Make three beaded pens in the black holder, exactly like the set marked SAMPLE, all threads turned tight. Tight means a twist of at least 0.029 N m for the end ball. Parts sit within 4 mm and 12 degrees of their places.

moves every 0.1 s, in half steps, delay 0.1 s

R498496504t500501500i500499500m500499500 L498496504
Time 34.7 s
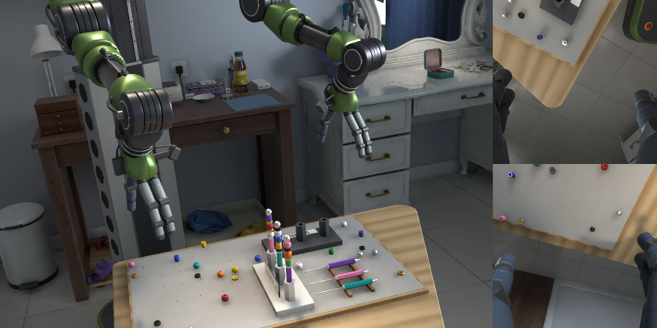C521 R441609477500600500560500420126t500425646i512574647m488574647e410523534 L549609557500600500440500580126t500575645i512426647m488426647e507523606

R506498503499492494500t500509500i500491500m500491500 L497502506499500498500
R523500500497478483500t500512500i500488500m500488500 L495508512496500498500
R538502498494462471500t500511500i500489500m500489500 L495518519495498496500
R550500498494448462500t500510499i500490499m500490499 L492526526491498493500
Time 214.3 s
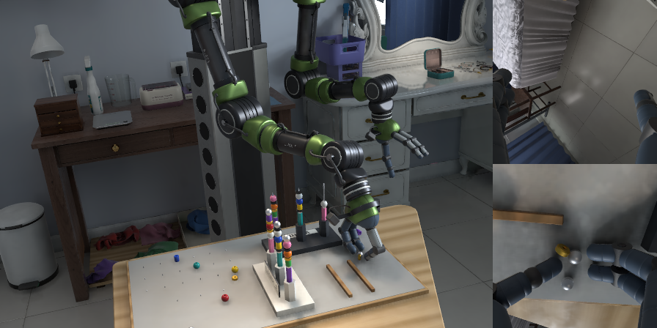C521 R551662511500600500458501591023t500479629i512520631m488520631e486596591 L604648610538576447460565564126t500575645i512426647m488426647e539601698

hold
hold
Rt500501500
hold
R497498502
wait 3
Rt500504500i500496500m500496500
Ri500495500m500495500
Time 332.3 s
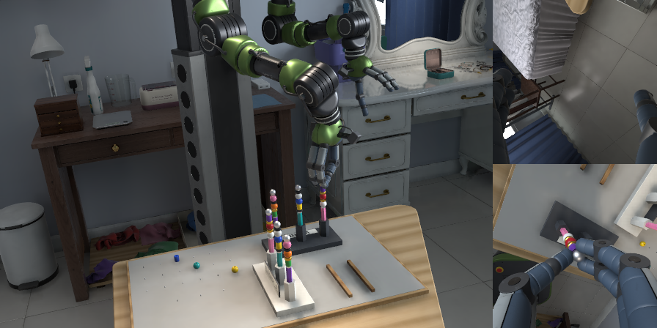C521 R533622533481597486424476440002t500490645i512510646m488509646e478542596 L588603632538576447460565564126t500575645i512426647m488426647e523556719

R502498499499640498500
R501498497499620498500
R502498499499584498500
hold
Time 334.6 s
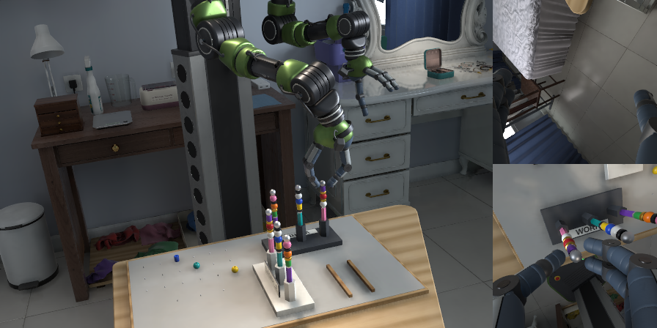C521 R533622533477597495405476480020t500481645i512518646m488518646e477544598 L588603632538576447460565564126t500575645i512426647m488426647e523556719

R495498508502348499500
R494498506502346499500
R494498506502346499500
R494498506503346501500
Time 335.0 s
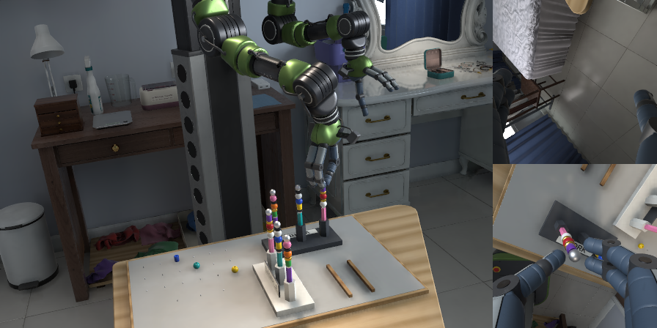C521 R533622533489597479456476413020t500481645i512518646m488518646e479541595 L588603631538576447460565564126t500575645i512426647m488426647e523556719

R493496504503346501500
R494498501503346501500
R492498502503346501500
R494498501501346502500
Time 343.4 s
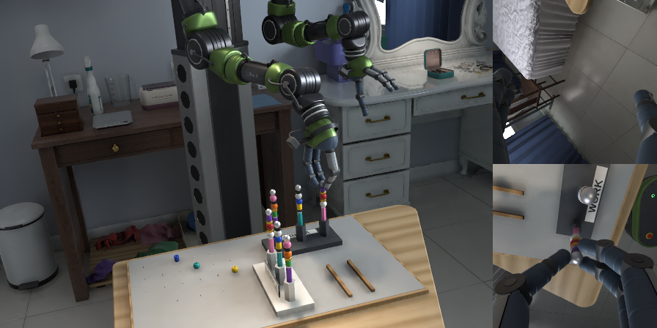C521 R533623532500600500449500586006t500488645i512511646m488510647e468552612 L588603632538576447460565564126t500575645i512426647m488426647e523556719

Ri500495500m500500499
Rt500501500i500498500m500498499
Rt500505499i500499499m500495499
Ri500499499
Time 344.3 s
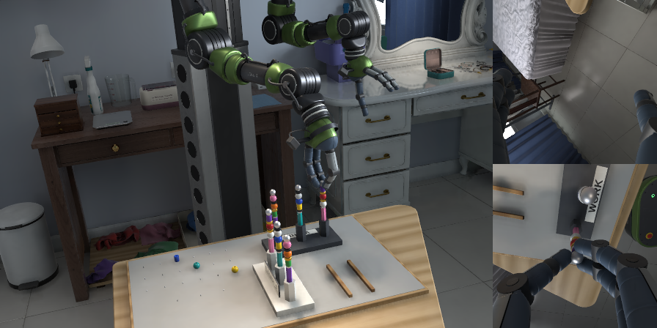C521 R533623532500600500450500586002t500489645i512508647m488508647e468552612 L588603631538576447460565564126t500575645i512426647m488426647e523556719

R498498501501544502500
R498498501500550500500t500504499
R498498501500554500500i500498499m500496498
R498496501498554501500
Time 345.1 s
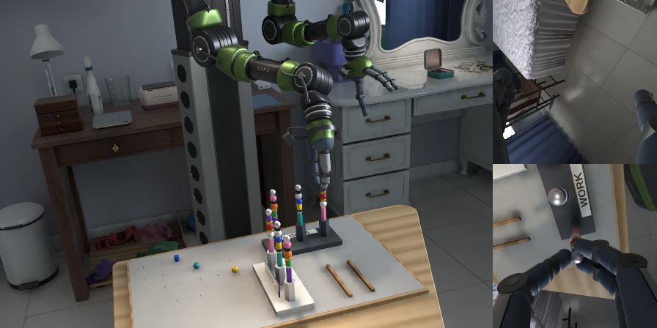C521 R533623532500600500498500600002t500489645i512507646m488508647e473550610 L588603631538576447460565564126t500575645i512426647m488426647e523556719

R498496501500556500500
R498498501500554500500
R498498501498554501500
R497498502498554501500
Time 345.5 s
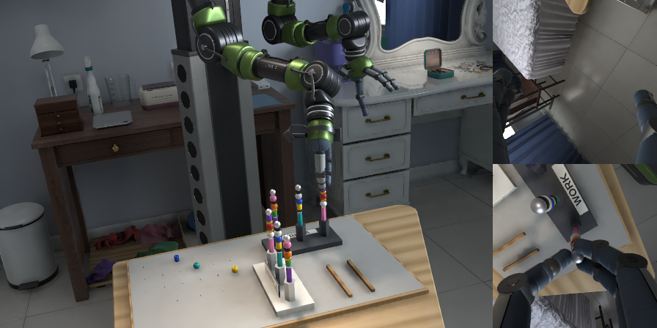C521 R533623532500600500524499597002t500489645i512507646m488508647e476548608 L588603631538576447460565564126t500575645i512426647m488426647e523556719

R498498504501554502500
R497496502500554500500
R498496504500554500500
R497496502500554500500
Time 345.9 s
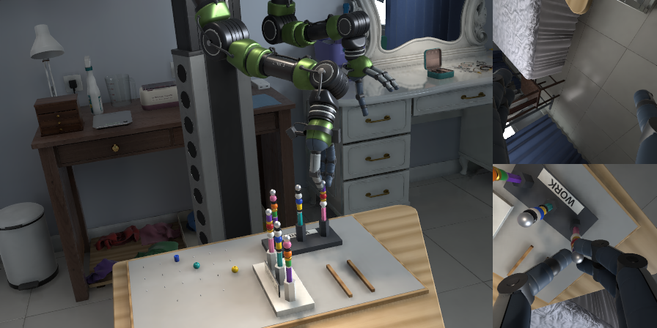C521 R532622532500600500553500585002t500489645i512507646m488508646e481545604 L588603632538576447460565564126t500575645i512426647m488426647e523556719

R498498504501554502500
R498498501501554502500
R499498503501556502500
R497498502500556500500
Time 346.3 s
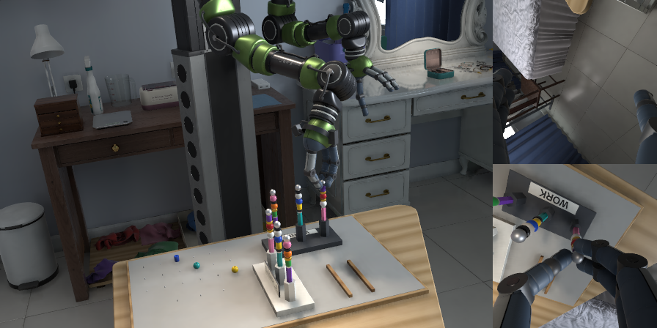C521 R532623532500600500575500566002t500489645i512507646m488508646e486540600 L588603632538576447460565564126t500575645i512426647m488426647e523556719

R497496502500556500500
R497496502500552500500
R497496502500540500500
hold
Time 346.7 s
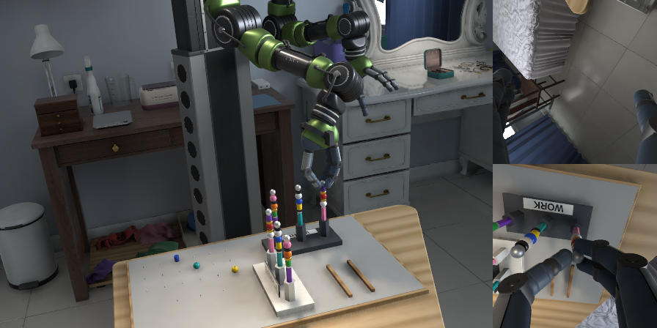C521 R532622532500600500591500541002t500489645i512508646m488508646e490536596 L588603631538576447460565564126t500575645i512426647m488426647e523556720

hold
hold
hold
R499498503
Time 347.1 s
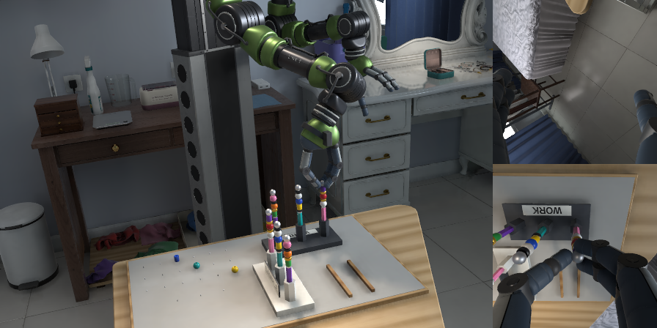C521 R532622532500600500594500535002t500489645i512508646m488508646e491535595 L588603631538576447460565564126t500575645i512426647m488426647e523556720

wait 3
Rt500501499i500501500m500499500
Rt500496500i500506500m500505500
Rt500493500i500509500m500508500
Rt500493500i500509500m500509500
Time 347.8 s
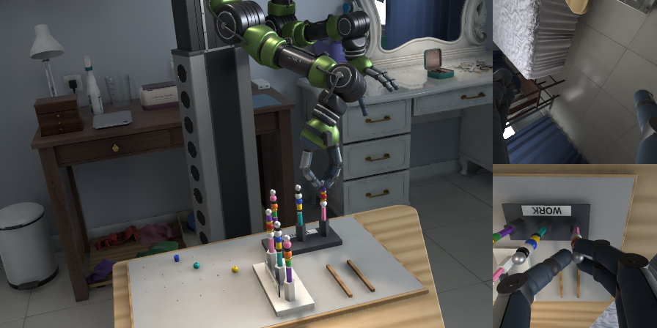C521 R532622533500600500594500535006t500487645i512510646m488510647e491535595 L588603632538576447460565564126t500575645i512426647m488426647e523556720

Rm500506500
hold
hold
R497498502500496500500
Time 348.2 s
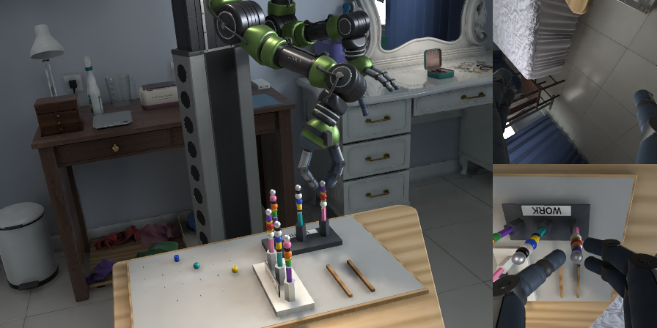C521 R532622533500600500594500535019t500481645i512518646m488517646e491535595 L588603632538576447460565564126t500575645i512426647m488426647e523556720

R498498501500474500500
R498498501500442500500
R500498500500406500500
R500498500500378500500
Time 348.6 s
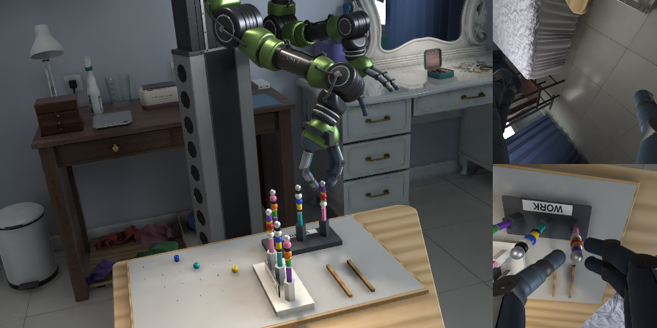C521 R532622532500600501587500550019t500481645i512518646m488518646e489537596 L588603631538576447460565564126t500575645i512426647m488426647e523556720

R498498501500360500500
R498498501497352499500
R498498501497350499500
R499496498496350498500
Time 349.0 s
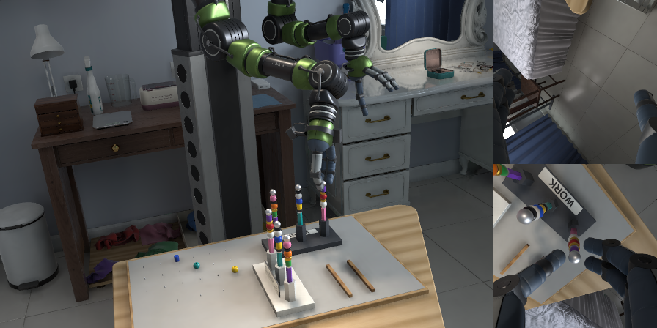C521 R533623533499600502522498597019t500481645i512518646m488518646e477548608 L588603632538576447460565564126t500575645i512426647m488426647e523556719

R501496497496362498500
R501496497495380496500
R502496496495416496500
R501496497
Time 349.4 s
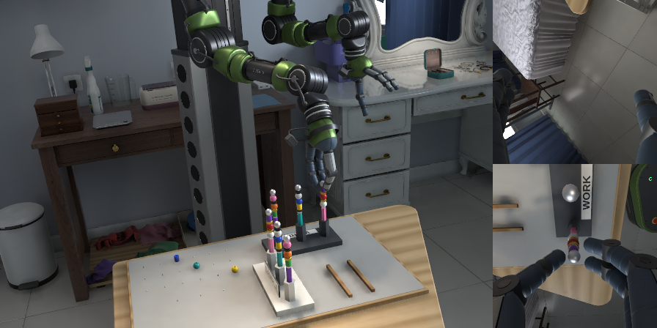C521 R533622533499600501457499590019t500481645i512518646m488518646e469552612 L588603631538576447460565564126t500575645i512426647m488426647e523556719

hold
hold
hold
hold
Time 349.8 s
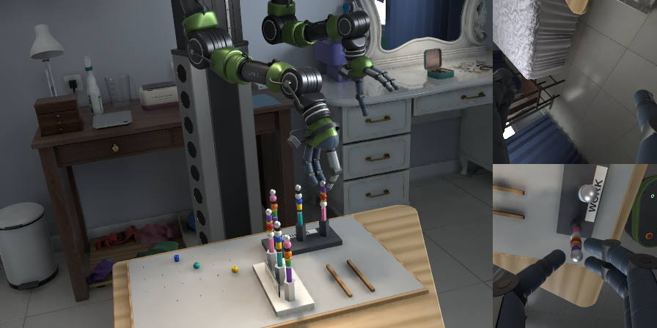C521 R533622532500600500449500586019t500481645i512518646m488518646e468552612 L588603631538576447460565564126t500575645i512426647m488426647e523556719

Rt500503500i500497500m500497500
Rt500505500i500496500m500495500
Ri500496500
Rt500505500i500496500m500495500
Rt500505500i500496500m500495500
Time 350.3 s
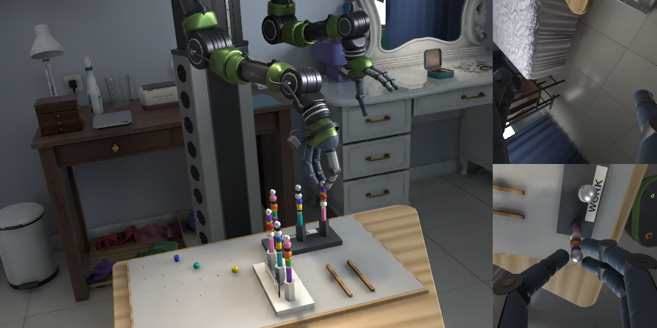C521 R533622532500600500449500586011t500486645i512514646m488513647e468552612 L588603631538576447460565564126t500575645i512426647m488426647e523556719

Rt500505500i500496500m500495500
Rt500505500i500495500m500495500
Rt500499500i500498500m500499500
Rt500503499i500498499m500498499
Rt500506497i500497498m500496498
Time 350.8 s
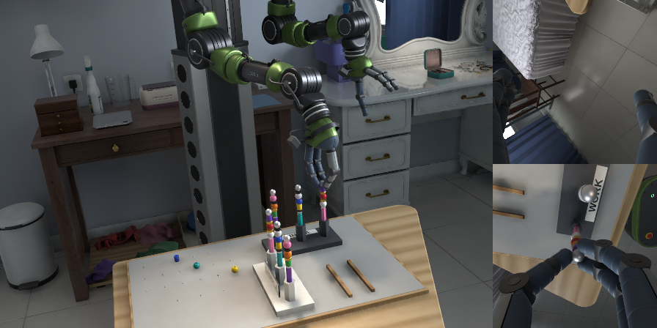C521 R533622532500600500449500586004t500489646i512511647m488510647e468552612 L588603632538576447460565564126t500575645i512426647m488426647e523556719

R498500501500502500500
R498500501500514500500i500496498m500495498
R498498501500530500500i500496499
R497498502500544500500
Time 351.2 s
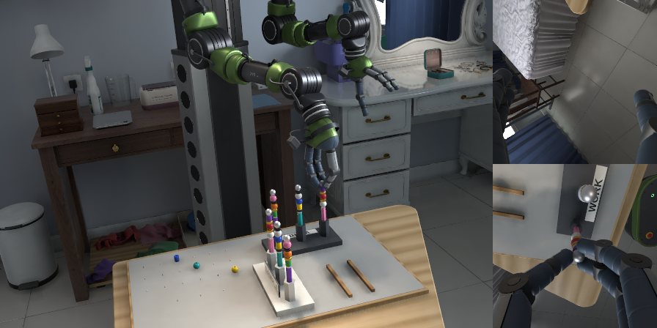C521 R533622532500600500452500588002t500490645i512510646m488509647e469552612 L588603631538576447460565564126t500575645i512426647m488426647e523556719

R497498502500550500500t500505498
R498498501500554500500
R498498501500554500500
R498498501500554500500
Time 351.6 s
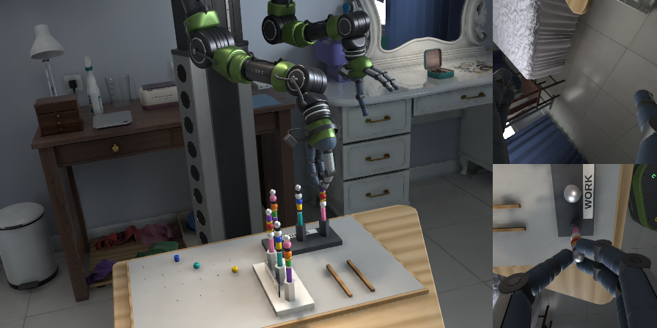C521 R533622532500600500473500596002t500490645i512510646m488508646e470551612 L588603631538576447460565564126t500575645i512426647m488426647e523556719

R498498501500554500500t500504499i500498499m500497499
R497498502500554500500
R497498502498554501500
R498498501498546501500
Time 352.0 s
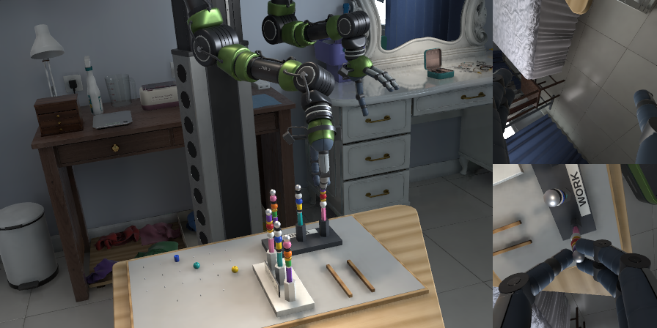C521 R533623532501600501505499600001t500490645i512509646m488509647e474550610 L588603631538576447460565564126t500575645i512426647m488426647e523556719

R498498501498534501500
R498498501500526500500
R498498501501520502500
R498498501501520502500
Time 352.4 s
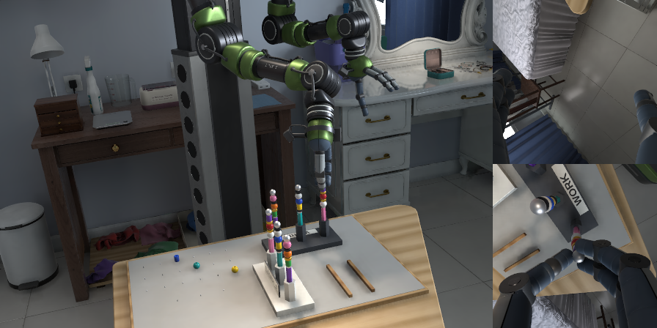C521 R533623532500600500524500597001t500490645i512509646m488509647e476548608 L588603631538576447460565564126t500575645i512426647m488426647e523556719

R499498503500518500500
R498498504500518500500
R498498504500518500500
R498498501500518500500
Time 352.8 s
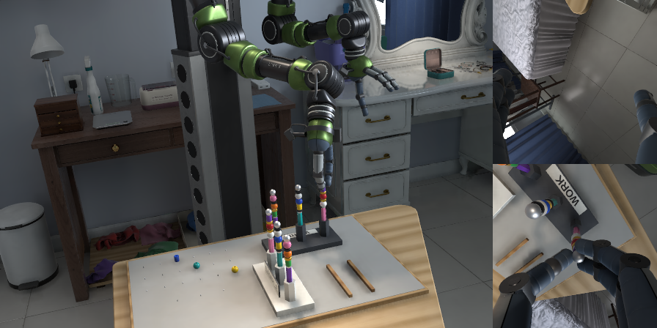C521 R533623532500600500532500595001t500490645i512509646m488509647e477547607 L588603631538576447460565564126t500575645i512426647m488426647e523556719

R498498501500498500500
hold
hold
hold
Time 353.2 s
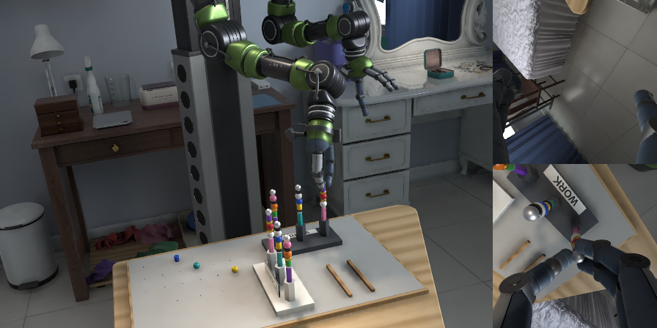C521 R532623532500600500535500594001t500490645i512509646m488509647e478547607 L588603631538576447460565564126t500575645i512426647m488426647e523556719

hold
hold
hold
R499498503500528500500
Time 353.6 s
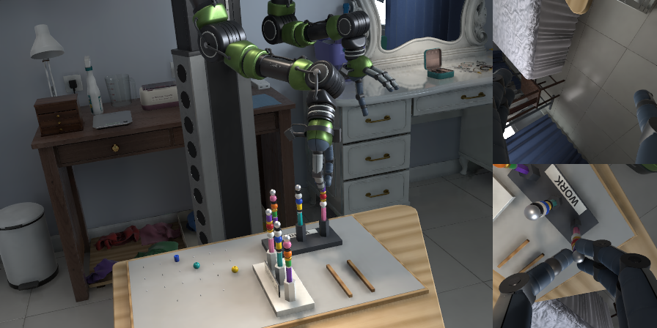C521 R532623532500600500534500594001t500490645i512509646m488509647e478547607 L588603631538576447460565564126t500575645i512426647m488426647e523556719

R498498504500556500500
R498498504500592500500
R499498505500614500500
R498496504498618501500
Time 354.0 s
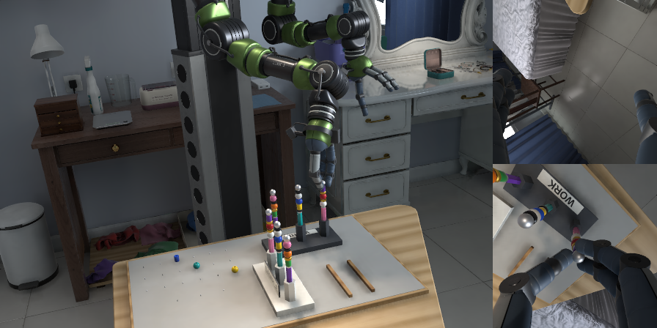C521 R532623532501600501560499580001t500490645i512509646m488509647e483543603 L588603632538576447460565564126t500575645i512426647m488426647e523556719

R498496504499604503500i500498499
R497496502499572503500t500505498i500497499m500495498
hold
R496496500500518500500
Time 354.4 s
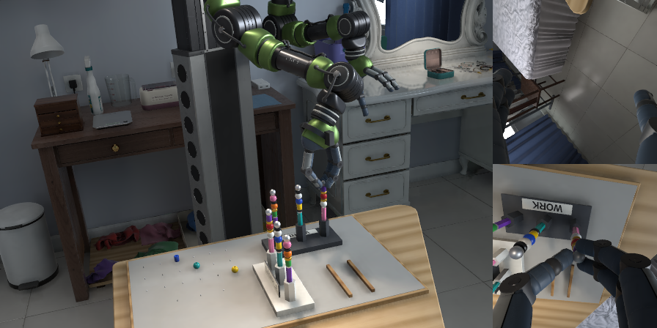C521 R532623533500600500592500540001t500491645i512509646m488509647e490536596 L588603631538576447460565564126t500575645i512426647m488426647e523556719

R497496502
hold
hold
Rm500496498
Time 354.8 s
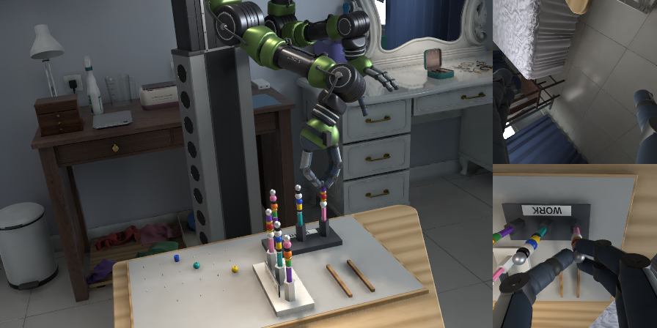C521 R532622533500600500594500535001t500491645i512509646m488509647e490535595 L588603632538576447460565564126t500575645i512426647m488426647e523556720

Rt500502499i500500499m500499499
Rt500495500i500505501m500504500
Rt500491500i500508501m500508500
Rt500491500i500508501m500508500
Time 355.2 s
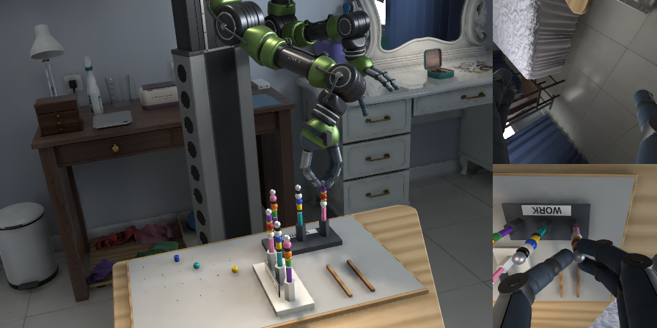C521 R532622533500600500594500535008t500487645i512513646m488512646e490535595 L588603631538576447460565564126t500575645i512426647m488426647e523556720

hold
Rt500498500i500502500
Rm500501500
R498498501500494500500
R498498501500470500500
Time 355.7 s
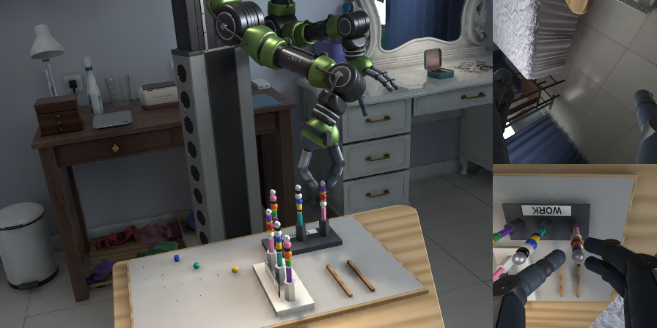C521 R532622533500600500594500535019t500481645i512518647m488518647e490535595 L588603632538576447460565564126t500575645i512426647m488426647e523556720

R498498501500440500500
R498500501500404500500
R498500501500376500500
R498498501498360501500
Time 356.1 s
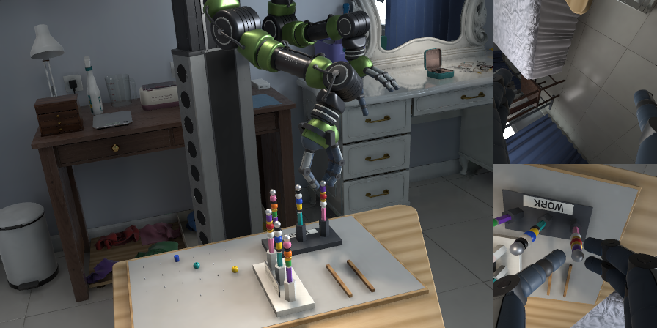C521 R533623532501600501577499563019t500481645i512518647m488518647e484542601 L588603631538576447460565564126t500575645i512426647m488426647e523556720

R500496500497352499500
R500496500497348499500
R500498500496350498500
R499498498496364498500
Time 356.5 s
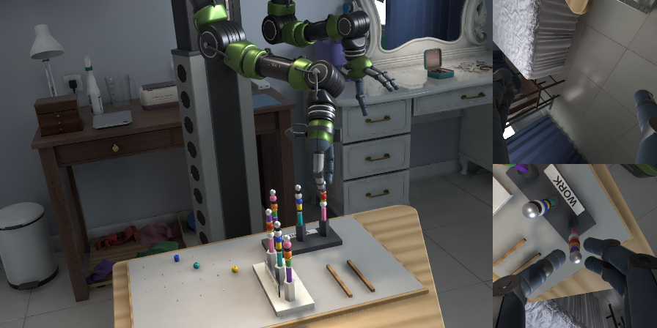C521 R533622533499600502510498599019t500481645i512518647m488518647e474550610 L588603632538576447460565564126t500575645i512426647m488426647e523556719

R501496497495384496500
R501496497495420496500
R501496497
hold
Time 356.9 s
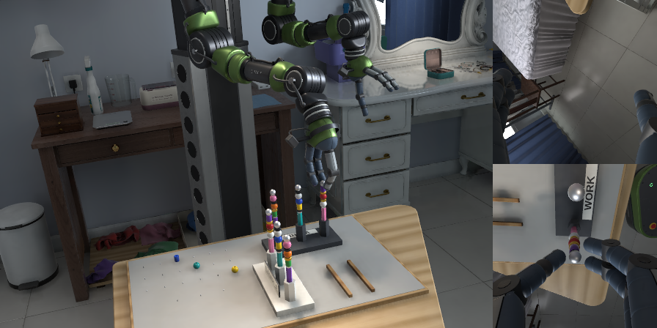C521 R533622532500600500453499589019t500481645i512518647m488518647e469552612 L588603631538576447460565564126t500575645i512426647m488426647e523556719

hold
hold
hold
Rt500504500i500495500m500496500
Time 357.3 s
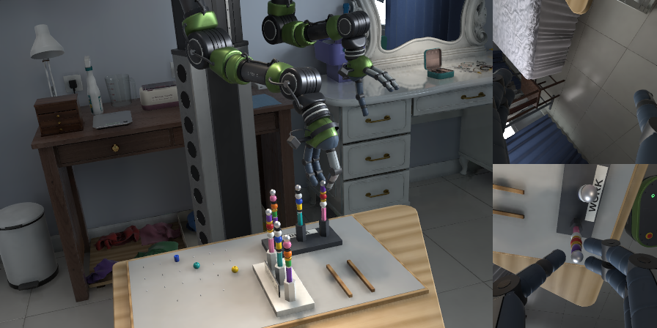C521 R533622532500600500449500586019t500481645i512518647m488518647e468552612 L588603631538576447460565564126t500575645i512426647m488426647e523556719

Rt500505500m500495500
Ri500495500m500495500
Rt500505500i500494500m500495500
Rt500505500i500495500m500495500
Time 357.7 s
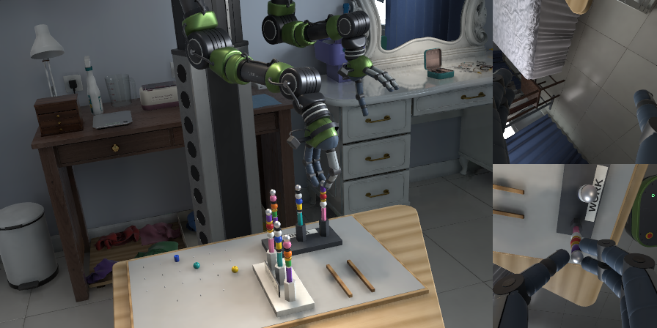C521 R533622532500600500449500586009t500486645i512512647m488513647e468552612 L588603631538576447460565564126t500575645i512426647m488426647e523556719

Rt500505500i500494500m500495500
Rt500499500i500494500m500499500
Rt500502499i500498499m500498499
Rt500506497i500497498m500495498
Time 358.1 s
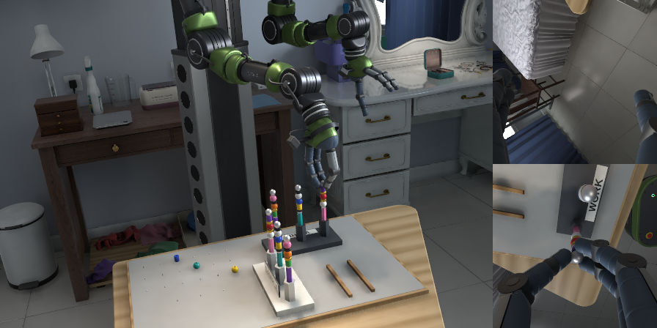C521 R533622532500600500449500586004t500488646i512508647m488511647e468552612 L588603632538576447460565564126t500575645i512426647m488426647e523556719

Ri500499498m500496498
R498498501500504500500t500505498
R498498501500530500500t500504499
R497500502501560502500
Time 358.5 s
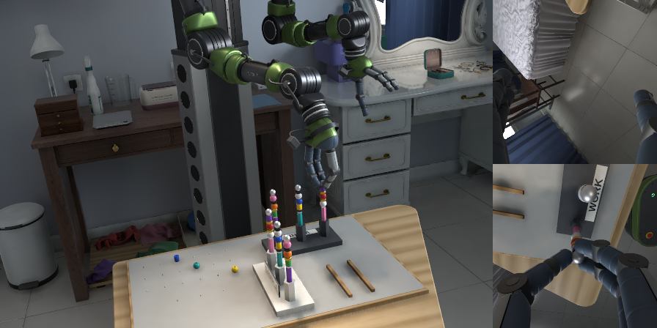C521 R533622532500600500452500588003t500490645i512508646m488510647e468552612 L588603631538576447460565564126t500575645i512426647m488426647e523556719

R497500502501596502500i500497499
R497500502499624503500
R497498499498642501500m500496499
R497498499497650502500t500504498i500497499
